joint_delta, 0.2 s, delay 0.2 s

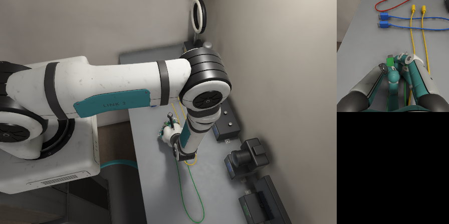R joints 3 85 101 -92 -47 136, 392 169 19, -7 74 -67, 63 -49 -60, 15, tips 0 16 124, 18 -7 147, 9 3 144, 13 -16 93, -19 -9 147. Torso joints 956. Base. Camera 291 -268 936, 11 49 -87, 97 -23 0

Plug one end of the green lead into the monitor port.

R500500500500500500509t500503496i495503500m506509501r500499500l491506500 B500500500
